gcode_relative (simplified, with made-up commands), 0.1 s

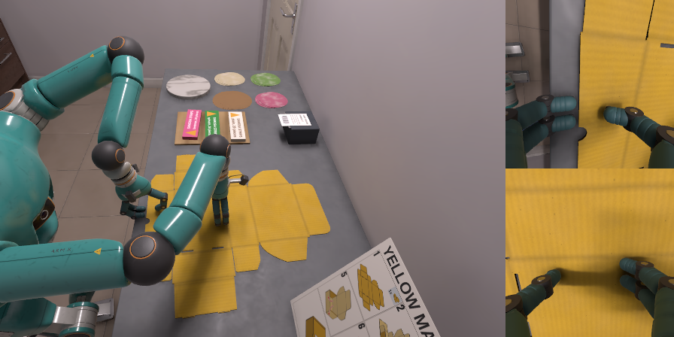R 592 -31 819, 4 -1 -100, -6 -100 1, 73, tips 0 -45 145, 12 45 146, -12 46 146. L 396 7 805, 27 -2 -96, 96 -8 27, 30, tips 0 24 130, 12 -22 130, -12 -23 129. Base. Camera 495 -587 1537, 23 68 -69, 97 -25 8

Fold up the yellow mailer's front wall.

T1 G91 G1 X0.0 Y0.0 Z0.0 A0.0 B0.0 C0.0 S72.1
T2 G91 G1 X3.6 Y-0.1 Z0.9 A-0.2 B-0.9 C-0.1 S31.9
